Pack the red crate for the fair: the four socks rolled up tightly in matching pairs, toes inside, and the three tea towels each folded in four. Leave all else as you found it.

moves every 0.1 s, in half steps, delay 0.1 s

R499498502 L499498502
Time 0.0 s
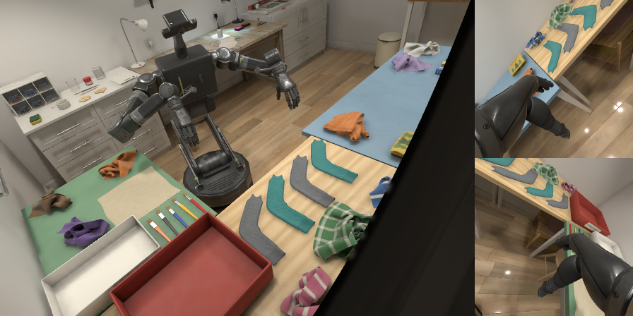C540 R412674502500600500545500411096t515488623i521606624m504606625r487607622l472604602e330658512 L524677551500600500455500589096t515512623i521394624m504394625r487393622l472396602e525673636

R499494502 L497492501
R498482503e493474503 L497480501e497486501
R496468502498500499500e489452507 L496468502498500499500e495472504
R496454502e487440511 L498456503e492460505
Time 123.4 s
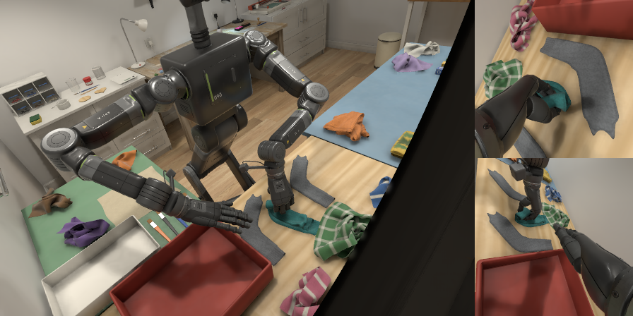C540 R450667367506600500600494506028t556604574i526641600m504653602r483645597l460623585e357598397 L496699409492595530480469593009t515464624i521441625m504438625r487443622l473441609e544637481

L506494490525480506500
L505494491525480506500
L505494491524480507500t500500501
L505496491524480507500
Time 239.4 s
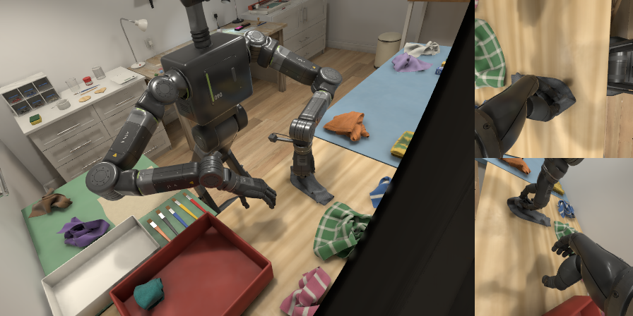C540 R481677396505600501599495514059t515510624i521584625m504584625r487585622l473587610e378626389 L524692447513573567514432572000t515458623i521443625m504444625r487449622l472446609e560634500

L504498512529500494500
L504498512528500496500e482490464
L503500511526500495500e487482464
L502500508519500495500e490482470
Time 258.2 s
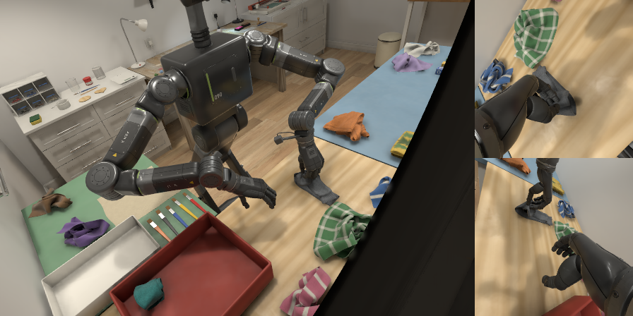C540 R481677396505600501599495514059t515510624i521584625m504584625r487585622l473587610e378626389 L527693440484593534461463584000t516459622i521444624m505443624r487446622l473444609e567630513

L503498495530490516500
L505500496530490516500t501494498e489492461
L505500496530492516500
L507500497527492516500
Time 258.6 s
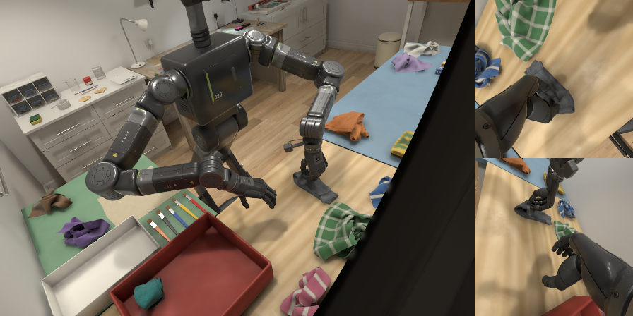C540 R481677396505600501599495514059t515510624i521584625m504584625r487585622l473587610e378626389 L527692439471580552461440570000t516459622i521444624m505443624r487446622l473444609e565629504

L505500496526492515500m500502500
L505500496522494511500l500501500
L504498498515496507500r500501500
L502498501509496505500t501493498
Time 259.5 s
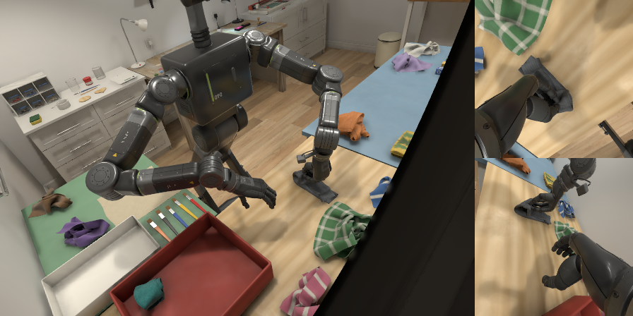C540 R481677396505600501599495514059t515510624i521584625m504584625r487585622l473587610e378626389 L528692438458564564465423554000t516459622i521444625m505444624r487447622l473445609e560629496

L510504487505496503500
L513506482509494505500
L513506482509494505500
L514508485506494506500
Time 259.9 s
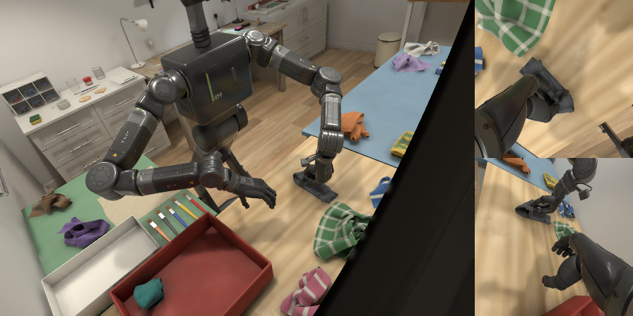C540 R481677396505600501599495514059t515510624i521584625m504584625r487585622l473587610e378626389 L529693436455561566465421550000t516459622i521444625m505444624r487447622l472446609e558630493

L511510486504498505500
L511512486505500503500
L509514485505500503500
L506512490500500500500t501494498i499504499m500501500r500499500l500499500
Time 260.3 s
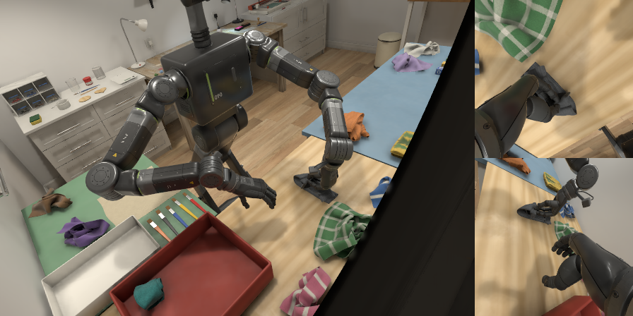C540 R481677396505600501599495514059t515510624i521584625m504584625r487585622l473587610e378626389 L532695432452556567467417545000t516459622i521444625m505444624r487447622l472446609e554630487

L503506495495500497500t500502500i499499500m500497501r500494500l500494500
Lt500509502i500494501m500493501r500490500l498490500
L501498503497500498500t500511502i500492501m500493501r500490500l500491500
L501498503491500495500t499510502l500493500
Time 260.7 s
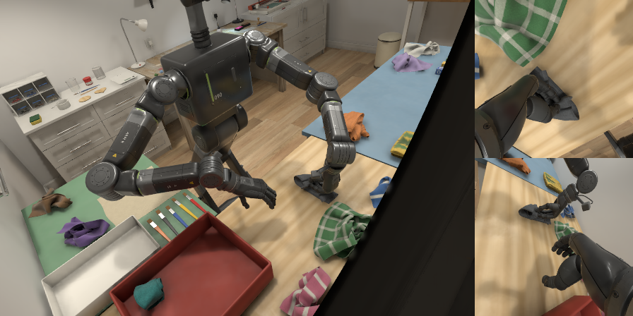C540 R481677396505600501599495514059t515510624i521584625m504584625r487585622l473587610e378626389 L533697430452557567467418546004t515461623i521443625m504441625r487442622l472441609e553631486

L502496501482500487500
L503496499476500481500t500502500
L503494499474500482500e529490534
L502496501474500482500
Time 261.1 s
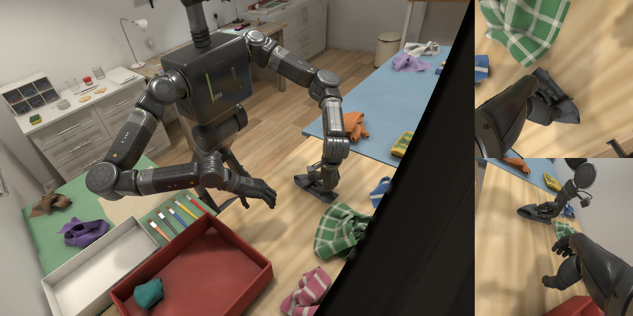C540 R481677396505600501599495514059t515510624i521584625m504584625r487585622l473587610e378626389 L533697429457568560460426554019t515470625i521436626m504437625r487436622l472434609e557630491

L502496501474500482500
L502496501474500482500t500502500i500498500m500498500r500498500l500498500
L501496503472498481500t500501500i500500499m500499500r500499500l501500500
L500496504473500479500t500503500i500497500m500496500r500496500l500496500
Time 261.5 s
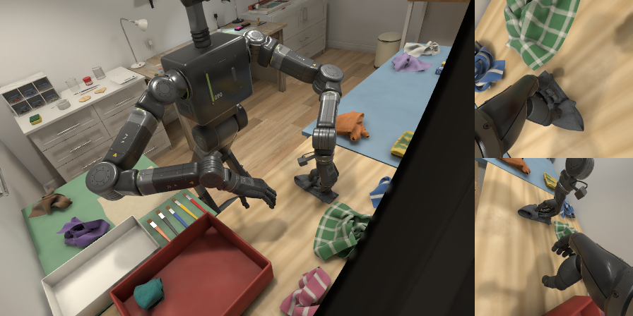C540 R481677396505600501599495514059t515510624i521584625m504584625r487585622l473587610e378626389 L534697428468583545451444567020t515471624i521436626m504436625r487436622l472433609e562629498

L500494504473500479500t500501500i500499500m500499500r500499500l500499500
L501496503472500481500t500504500i500495500m500496500r500495500l500495500
L500498504474500482500l500497500
L498496503480500486500i500497500
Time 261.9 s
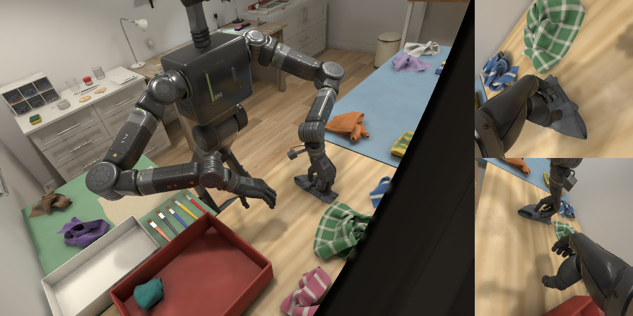C540 R481677396505600501599495514059t515510624i521584625m504584625r487585622l473587610e378626389 L535697428482595527444467576025t515473624i521433625m504433625r487433622l472431609e564630505

hold
hold
L502500501
L501496503498500499500t500502500i500498500m500498500r500499500l500498500
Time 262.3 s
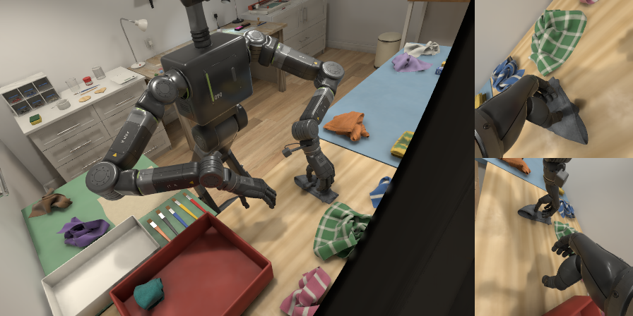C540 R481677396505600501599495514059t515510624i521584625m504584625r487585622l473587610e378626389 L535697428488598518442478579030t515476624i521430625m504431625r487430622l472428609e565631507

L500486504493502496500e508490507
L498476508486506492500t500504500i500496500m500496500r500497500l500496500
L495472509481508489500t500505500i500496500m500495500r500495500l500495500
L488476516478510487500
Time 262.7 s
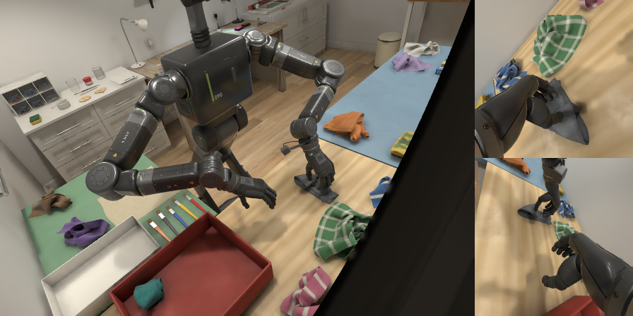C540 R481677396505600501599495514059t515510624i521584625m504584625r487585622l473587610e378626389 L535695428491599514443484581034t515478624i521428625m504429625r487428622l472426609e566629509

L482488529478512487500
L476496539479514488500
L472498546479514488500
L474502547478514489500
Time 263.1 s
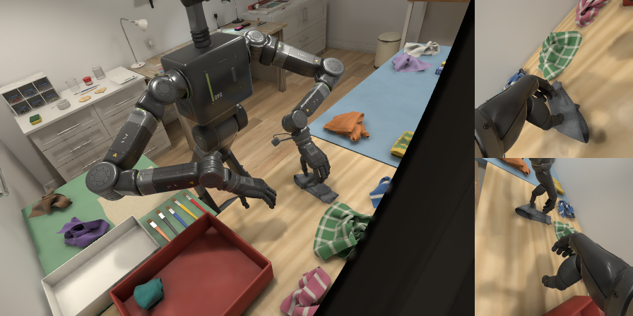C540 R481677396505600501599495514059t515510624i521584625m504584625r487585622l473587610e378626389 L532692432501600498450502587042t515482624i521425625m504425625r487424622l472422609e567631517

L479504539477510488500e499516548
L485510528475508487500e494520541
L491522518475504487500e487530537
L496532514477500488500e482536534
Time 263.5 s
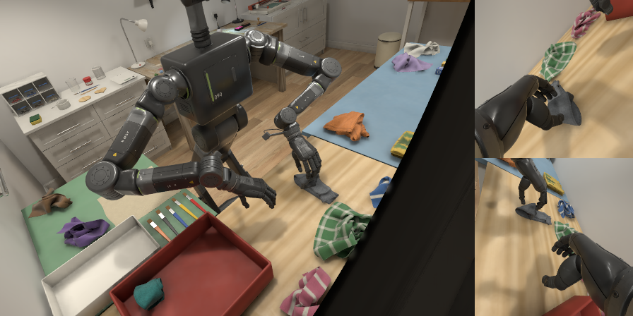C540 R481677396505600501599495514059t515510624i521584625m504584625r487585622l473587610e378626389 L527692440510598481458522588042t515482624i521425625m504425625r487424622l472422609e567635527

L498528508480500490500e484528523
L500522504487500494500t500498500i500501500m500501500r500504500l500504500
L502512501t501492499i500504499m500502499r500507500l500507500
L504504498498500499500t501487498i500507499m500503499
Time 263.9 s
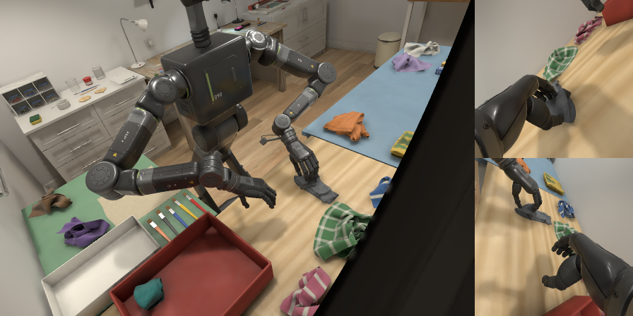C540 R481677396505600501599495514059t515510624i521584625m504584625r487585622l473587610e378626389 L527698441516593467460536584041t515481624i521425625m504425625r487424622l472423609e564641532

L502500497t501485497i500507499m500504499
L502500497i500506499m500504500r500502500l500502500
L502500497t500493499i500505500m500504500r500503500l500503500
L502500497t500495500i500504500m500504500r500503500l500503500
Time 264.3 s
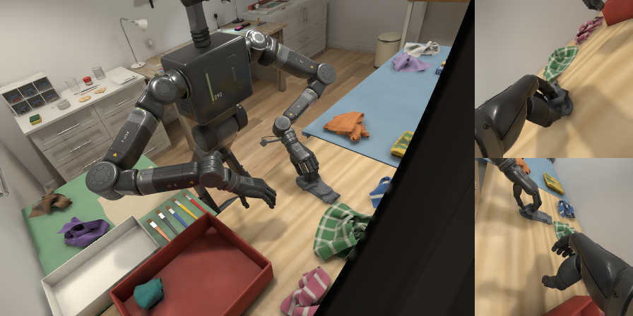C540 R481677396505600501599495514059t515510624i521584625m504584625r487585622l473587610e378626389 L527699440516593467461537584021t516467622i521433624m504429624r487431622l472429609e563642532

L502500497t500496500i500504500m500504500r500504500l500504500
L502500497t500495499i500504499m500504499r500504500l500504500
L504502498t500495499i500504499m500504500r500504500l500504500
L504502498i500504499m500504499r500504500l501503500
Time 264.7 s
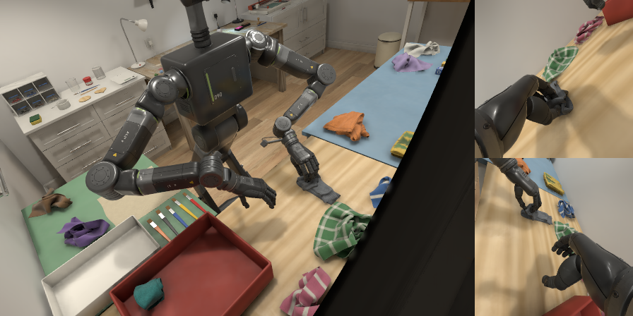C540 R481677396505600501599495514059t515510624i521584625m504584625r487585622l473587610e378626389 L527699439516593467461537584012t516462622i521437624m504433624r487435622l472433609e563642531

L502500497t500496499m500503500l501503500
L502500497496500500500t500496499i500503500m500503500r500503500
L503500499487500494500i500503500l500502500
L502500501485500493500t500495499i500504500m500503500
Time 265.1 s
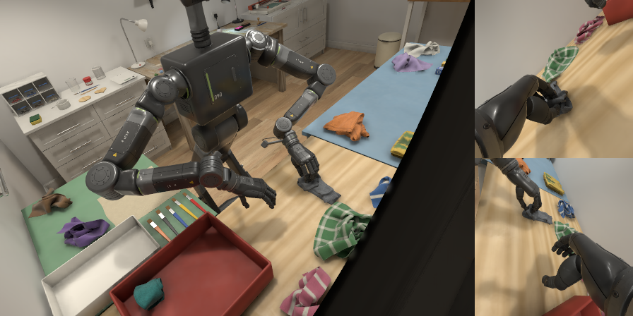C540 R481677396505600501599495514059t515510624i521584625m504584625r487585622l473587610e378626389 L528700438517592466461538584008t516461622i521439624m504436624r487439622l473437609e563642531

L499500502490500497500i500504499m500503499r500502499l500502500
Lt500494499i500505499m500504499r500502499l500502500
L502500501t500494498r501503500l500502500
Lt500493498m500504499l500502500
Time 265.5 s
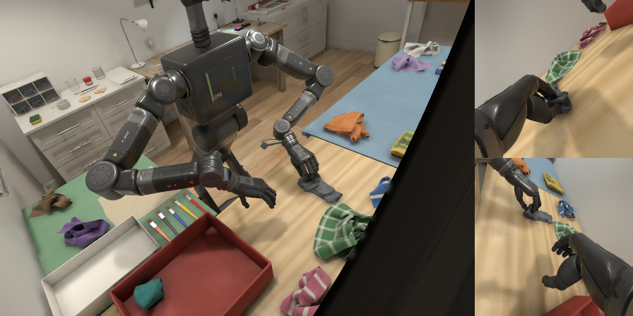C540 R481677396505600501599495514059t515510624i521584625m504584625r487585622l473587610e378626389 L528699438519589459462545581006t516460622i521441625m504438625r487441622l473440609e562644533

Li499505499m500504499r500503500l500502500
hold
Li499506498m500504499
Lt500492497m500504499l500501500
hold
hold
L503500499
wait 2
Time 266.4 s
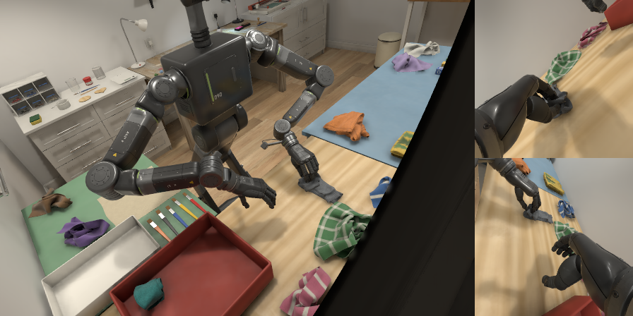C540 R481677396505600501599495514059t515510624i521584625m504584625r487585622l473587610e378626389 L528700438519589459462545581005t516460622i521441625m504439625r487443622l472442609e562644533

L500500500
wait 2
L502496501504500500500
L503492499510500503500
L502488497516500508500
L502484497522498511500
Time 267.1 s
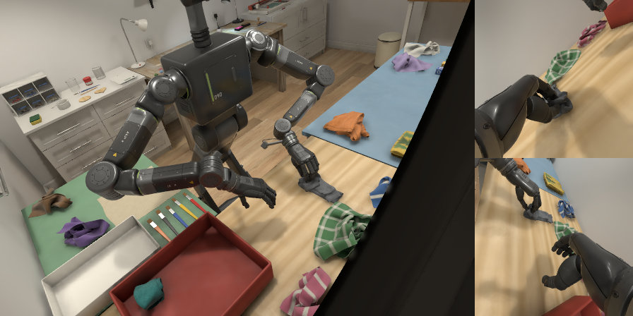C540 R481677396505600501599495514059t515510624i521584625m504584625r487585622l473587610e378626389 L528699438518591462461542582005t516460622i521441625m504439625r487443622l472442609e562643532

L502482497527498514500e519468469
L503480495528498515500e520462463
L503482495531498514500r500501500
L505482496531498514500
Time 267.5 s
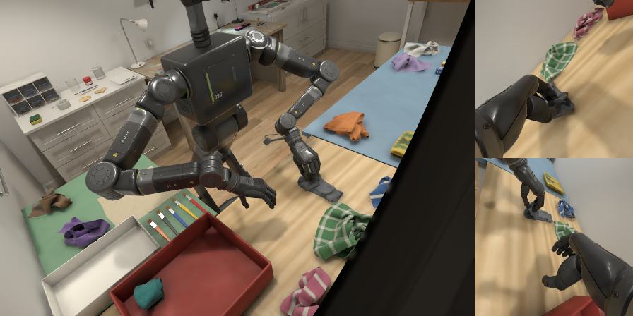C540 R481677396505600501599495514059t515510624i521584625m504584625r487585622l473587610e378626389 L529696438510597479457523587004t516460622i521442625m504439625r487444622l472442609e566637526

L505484496530496516500
L504484493530496516500
L506486494530494516500
L507486492530494516500
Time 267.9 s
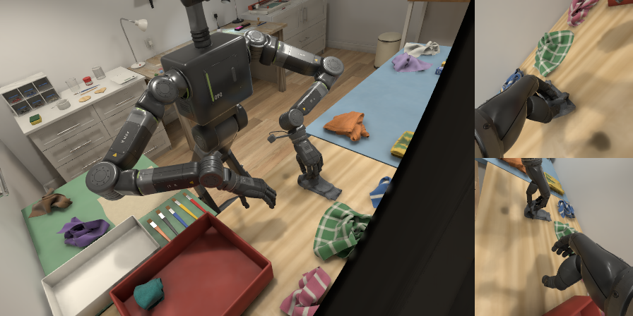C540 R481677396505600501599495514059t515510624i521584625m504584625r487585622l473587610e378626389 L529693437499600502454498589004t516460622i521442624m504440625r487444622l472442609e568631519

L507488492530494516500m500503499e502472462
L505490491529496518500e499476460
L507494492529494518500e497482463
L506496494529494518500
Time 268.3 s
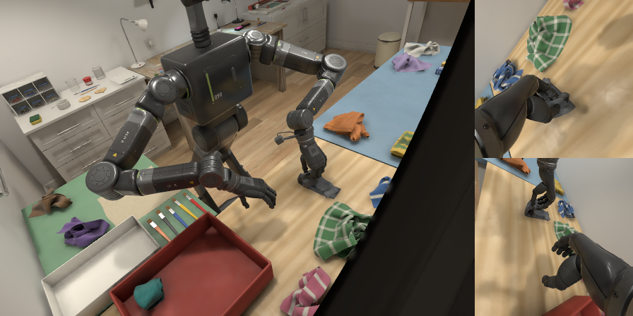C540 R481677396505600501599495514059t515510624i521584625m504584625r487585622l473587610e378626389 L530691436487596523452473584003t516459622i520442624m504440625r487444622l472442609e568625511

L507496492527494516500
L507498492529494518500i500505499
L507500492528496519500
L507500492526496518500l500501500
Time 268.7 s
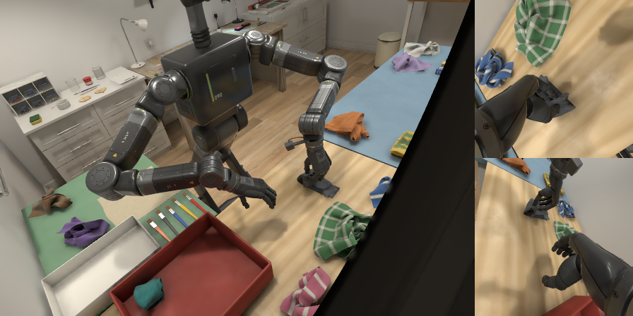C540 R481677396505600501599495514059t515510624i521584625m504584625r487585622l473587610e378626389 L531690435474587542454450573002t516459622i521443624m504441625r487444622l472442609e566624503

L507500492526494515500t500492498m500503499r500501500
L506498494524494514500i500505498
L505498496519496511500
L504500498514498508500t501491497i500506498m500503499r500502500l500501500
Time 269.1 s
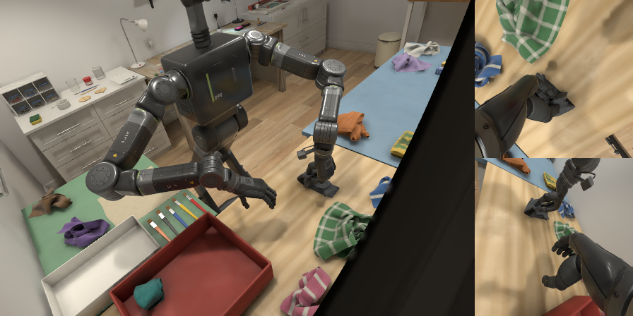C540 R481677396505600501599495514059t515510624i521584625m504584625r487585622l473587610e378626389 L532690433461573557459431560002t516459623i521443625m504441625r487445622l472443609e563624496

L502500501509500505500
hold
L499498502m501503499l500501500
hold
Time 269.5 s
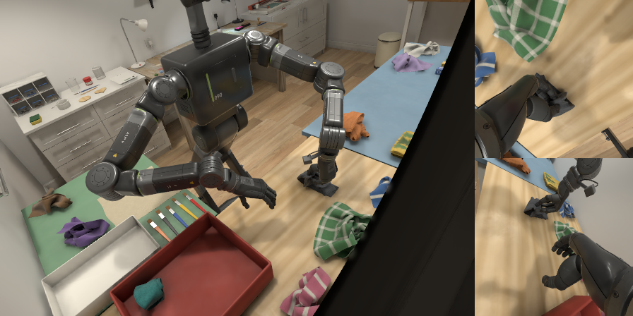C540 R481677396505600501599495514059t515510624i521584625m504584625r487585622l473587610e378626389 L532690433458567562462425554001t516459623i521443625m504442625r487447622l472444609e561625493

hold
L501498503
hold
L500496504
hold
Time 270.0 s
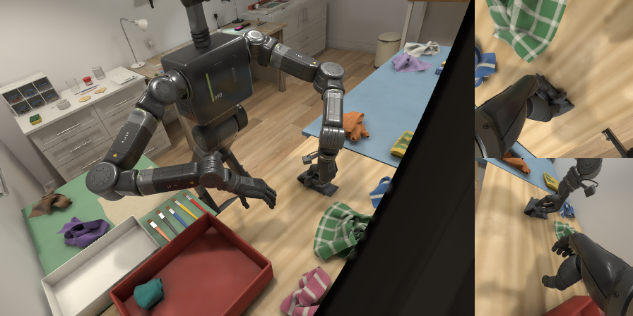C540 R481677396505600501599495514059t515510624i521584625m504584625r487585622l473587610e378626389 L532690433458567562461426555001t516459623i521443625m504442625r487447622l472445609e561625493

hold
hold
L508500498501494503500
L517504491504488505500
L521506489506486506500
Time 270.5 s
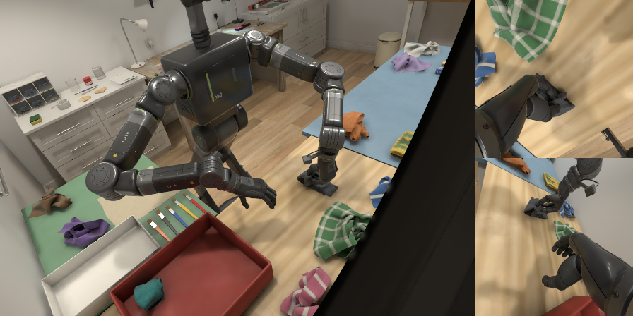C540 R481677396505600501599495514059t515510624i521584625m504584625r487585622l473587610e378626389 L532690433457566561461425554001t516459623i521443625m504442625r487447622l472445609e561625493

L519508488507486504500
L520510491505488503500m500503499
L517510491502490504500
L517510491502492504500
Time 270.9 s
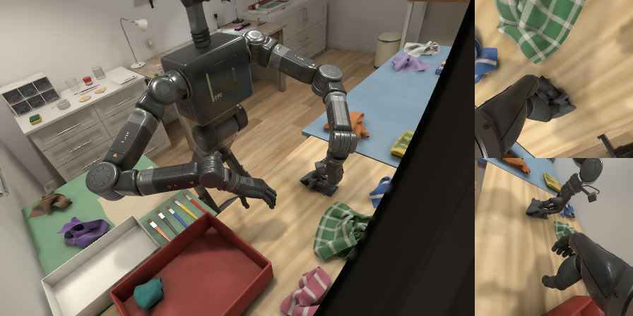C540 R481677395505600501599495514059t515510624i521584625m504584625r487585622l473587610e378626389 L536692429449562559459421546001t516459623i521443625m504442625r487447622l472445609e558626490

L515512490503494502500
L514514492503494502500
L513516494t500491497
L509510496497498498500t500496498i499503499m500501499r500497500l500497500
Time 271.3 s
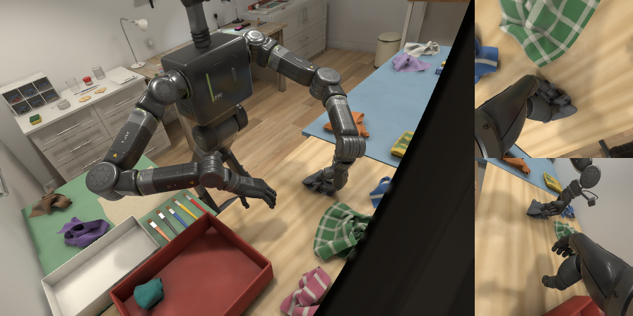C540 R481677396505600501599495514059t515510624i521584625m504584625r487585622l473587610e378626389 L539695427444559558458419542001t516459623i521443625m504442625r487447622l472445609e555627487

L505502499494498494500t499505500i500498500m500497500r500493500l500493500
Lt499511501i500494500m500494500r501492499l499490500
L502498501497500498500t499511502i500493501r500491500l500493500
L503496499488500488500t499508502l500495500e516490516
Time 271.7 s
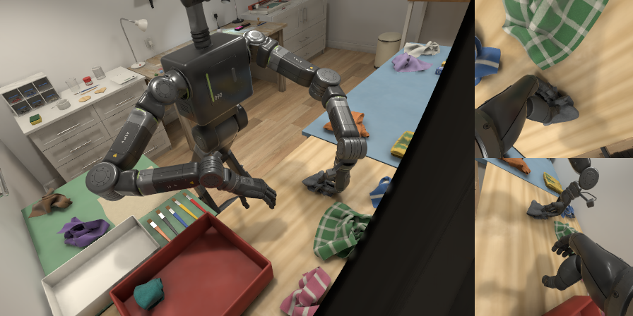C540 R481677396505600501599495514059t515510624i521584625m504584625r487585622l473587610e378626389 L541697426444561556456421543008t516463623i521441625m504439625r487441622l472439609e555627487

L503494499478500478500t500503501
L503494499473500475500r500499500
L502496501473500475500t500501500i500499500m500498501r500498500l500498500
L503494502475500476500t500502500i500498500l500498500
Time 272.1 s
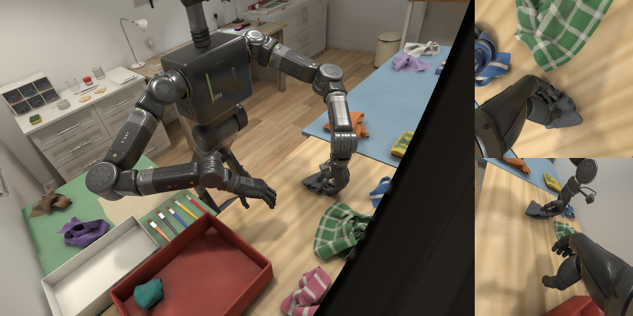C540 R481677396505600501599495514059t515510624i521584625m504584625r487585622l473587610e378626389 L542697425453575547447434553019t515471625i521436626m504436625r487435622l472434609e560626493

L502494501477500477500
L500494500478500478500t500503500i500497500m500497500r500497500l500497500
L499494502480500479500t500501500i500499500m500499500r500499500l500498500e514492520
L501494503479500480500t500504500i500496500m500496500r500496500l500496500
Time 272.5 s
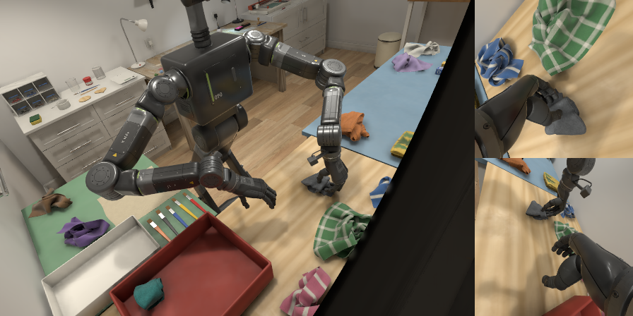C540 R481677396505600501599495514059t515510624i521584625m504584625r487585622l473587610e378626389 L542696424468589533437454563024t515473625i521434626m504434626r487433622l472432609e564625499

L501494503479500480500
L501496503487500487500
hold
hold
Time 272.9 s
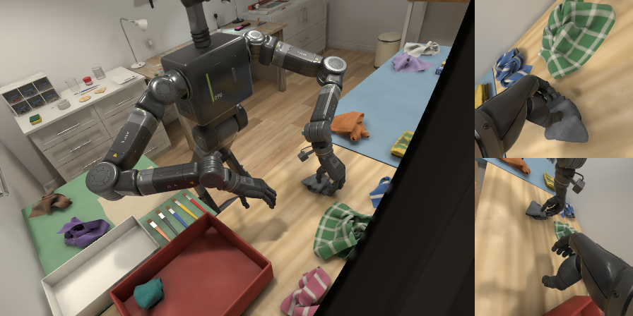C540 R481677396505600501599495514059t515510624i521584625m504584625r487585622l473587610e378626389 L543696424480596520432472568031t515476625i521430626m504430626r487430622l472428609e566624502

hold
L499496509497500498500t500503500i500497500m500497500r500497500l500497500
L500492516494500494500
L499492521492500490500
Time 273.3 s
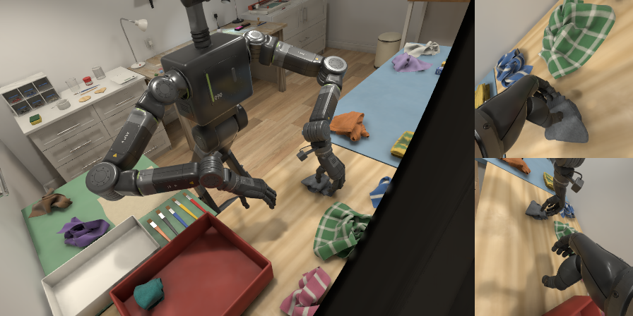C540 R481677395505600501599495514059t515510624i521584625m504584625r487585622l473587610e378626389 L543695424482596519432473568034t515478625i521428626m504429626r487428622l472427609e566624503

L499494521488500488500
L497500517487500487500
L494504513487500487500
L494512510488500488500
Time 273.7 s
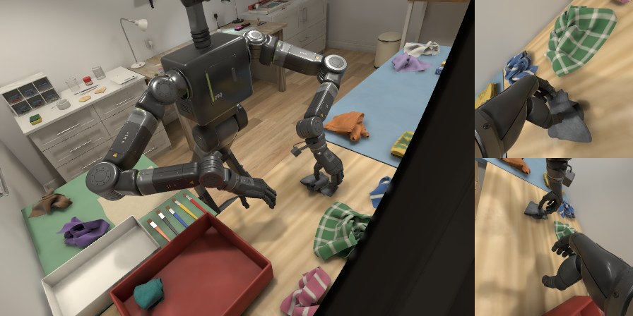C540 R481677396505600501599495514059t515510624i521584625m504584625r487585622l473587610e378626389 L543695427490599511430485570037t515479625i521427626m504427626r487426622l472425609e568625508

L496516507489500491500
L497516505492500493500e496508502
L498512503494500494500
hold
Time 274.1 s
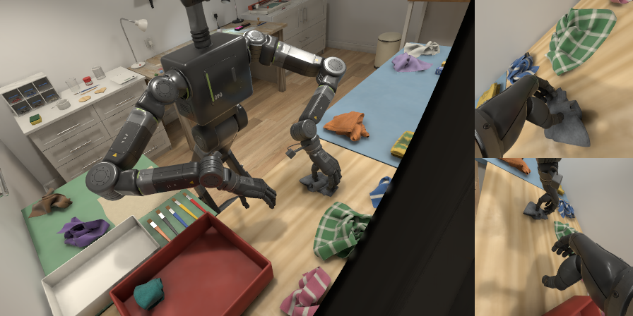C540 R481677396505600501599495514059t515510624i521584625m504584625r487585622l473587610e378626389 L542698428497600504429495570037t515479625i521427626m504427626r487426622l472425609e567628509

hold
Lm500500499
L501500503t500497500i500503500m500503500r500503500l501502500
Lm500502500
Lr500505500l500505500
Lt501493498i500504499m500501499r500507500l500506500
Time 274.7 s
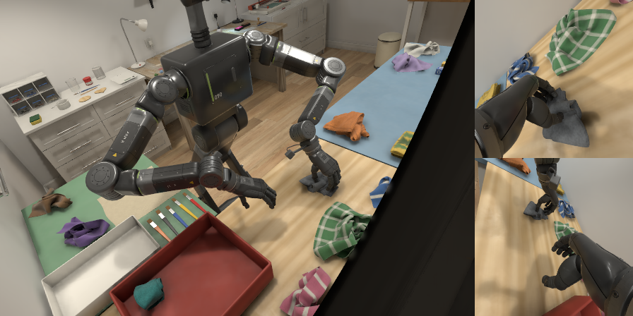C540 R481677396505600501599495514059t515510624i521584625m504584625r487585622l473587610e378626389 L542699428497600503429496570034t515478625i521429626m504429626r487428622l473427609e567628509

L502500501t500497500i500503500m500503500r500502500l500501500
Lt500495499i500503499m500502499r500504500l500504500
Lt500500501i500501500m500502500r500501500l500501500
Lt500499500i500501500r500503500l500504500
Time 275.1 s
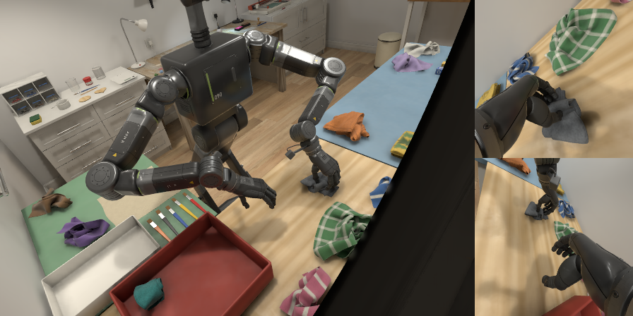C540 R481677396505600501599495514059t515510624i521584625m504584625r487585622l473587610e378626389 L542699428497600503429496570027t515474624i521432625m504431625r487433622l472430609e567628509

Lt501494499i500503500m500502500r500503500l500503500
Lt500499500i500499500m500500501r501500500l501500500
Lt500494499i500502500m500501500r500502500l500502500
Lt500490498i500504499m500503499
